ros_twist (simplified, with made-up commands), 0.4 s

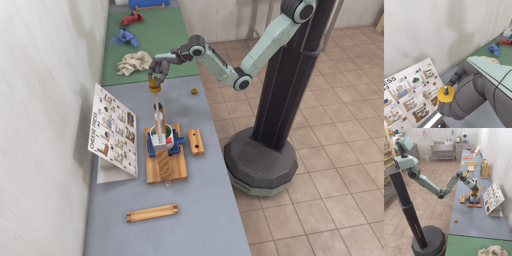R 610 -421 1178, 62 -16 -77, -27 -96 -2, 24, tips 19 27 148, 20 86 149, 8 54 75, -14 51 67. Base. Camera 1307 311 1969, -53 -39 -75, -58 82 -3

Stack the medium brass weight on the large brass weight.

twist: {linear: {x: 0.000, y: 0.001, z: -0.028}, angular: {x: 0.00, y: 0.00, z: 0.00}}
gripper: {position: 0.009}
thumb: {thumb_x: 0.004, thumb_y: 0.002, thumb_z: -0.001}
index: {index_x: 0.000, index_y: 0.000, index_z: 0.000}
middle: {middle_x: 0.000, middle_y: 0.000, middle_z: 0.000}
ring: {ring_x: 0.000, ring_y: 0.000, ring_z: 0.000}
cmd_vel: {linear: {x: 0.000, y: 0.000}, angular: {z: 0.000}}
